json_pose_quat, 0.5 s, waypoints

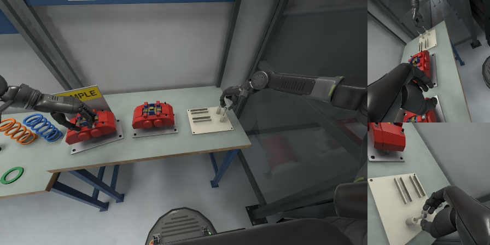R 567 -311 132, 0 0 -100, 82 57 0, 19, tips 15 30 124, 24 63 125, 6 64 126, -10 40 66, -22 39 60. L 425 299 239, 1 0 -100, -34 94 -1, 20, tips 15 -29 125, 21 -64 126, 4 -64 125, -12 -65 122, -28 -67 109. Base. Head -8 48. Camera 77 -11 604, 65 -9 -75, -14 -99 0
{"right": {"position": [0.567, -0.311, 0.132], "rotation": [0.001, -0.464, -0.886, 0.000], "gripper": 0.019, "thumb": [0.015, 0.030, 0.124], "index": [0.024, 0.063, 0.125], "middle": [0.006, 0.064, 0.126], "ring": [-0.010, 0.040, 0.066], "little": [-0.022, 0.039, 0.060]}, "left": {"position": [0.425, 0.299, 0.239], "rotation": [0.002, -0.174, 0.985, -0.002], "gripper": 0.020, "thumb": [0.015, -0.029, 0.125], "index": [0.021, -0.064, 0.126], "middle": [0.004, -0.064, 0.125], "ring": [-0.012, -0.065, 0.122], "little": [-0.028, -0.067, 0.109]}, "base": [0.000, 0.000, 0.000], "head": [-0.141, 0.836]}

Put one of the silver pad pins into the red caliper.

{"right": {"position": [0.567, -0.311, 0.119], "rotation": [0.002, -0.464, -0.886, 0.000], "gripper": 0.012, "thumb": [0.015, 0.033, 0.124], "index": [0.024, 0.060, 0.125], "middle": [0.006, 0.060, 0.125], "ring": [-0.011, 0.040, 0.066], "little": [-0.021, 0.039, 0.059]}}
